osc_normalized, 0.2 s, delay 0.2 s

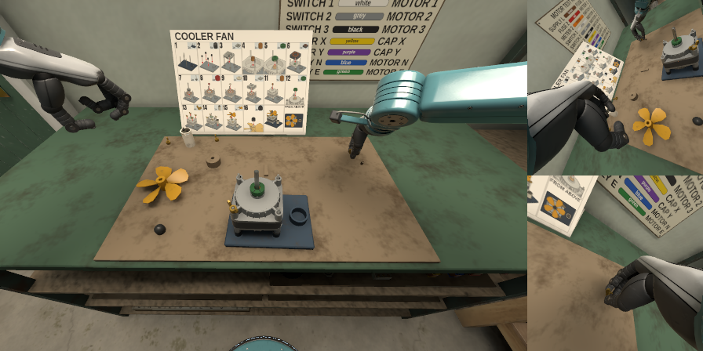R 598 -247 52, 0 0 -100, 90 -43 -1, 3, tips 15 37 125, 24 56 125, 6 55 125. L 499 284 202, 0 0 -100, -70 71 0, 13, tips 17 -27 106, 17 -67 107, 6 -43 75. Base. Head 0 48. Camera 200 0 399, 67 0 -74, 0 -100 0

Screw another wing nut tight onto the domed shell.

[-0.081, 0.175, 0.073, -0.003, 0.002, 0.230, 1.00, 0.000, 0.000, 0.000, 0.000, 0.000, 0.000, 0.000, 0.000, 0.000, 0.000, 0.000, 0.000, 0.000, 0.000, 0.000, 0.73, 0.000, 0.000, 0.000, 0.000, 0.000, 0.000, 0.000, 0.000, 0.000, 0.000, 0.000, 0.000, 0.000, 0.000]
